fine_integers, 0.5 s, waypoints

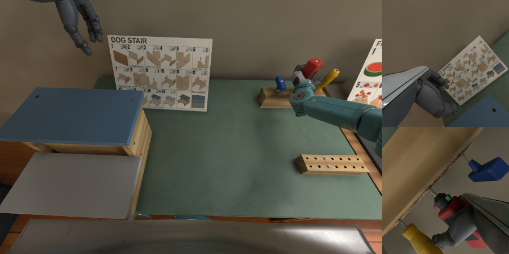R 693 -510 950, 46 -89 -1, 89 46 -1, 58, tips 15 10 124, 21 83 125, 4 83 126. L 495 240 1182, 1 0 -100, -100 0 -1, 40, tips 15 -19 124, 21 -74 125, 4 -75 125. Base. Camera 131 2 1372, 56 1 -83, 2 -100 0
69322,-50989,95023,8462,14081,-8481,5766,1459,1033,12437,2122,8292,12539,442,8306,12567,49461,23965,118229,-22146,22215,-111,4040,1478,-1897,12429,2121,-7422,12524,397,-7451,12505,0,0,0

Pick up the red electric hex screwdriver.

69329,-51048,94881,8474,14045,-8510,1461,1439,4122,12206,2222,6394,12394,393,6355,12271,49533,23931,118200,-22150,22217,-97,4040,1494,-1891,12431,2118,-7429,12521,400,-7458,12501,-1,22,0
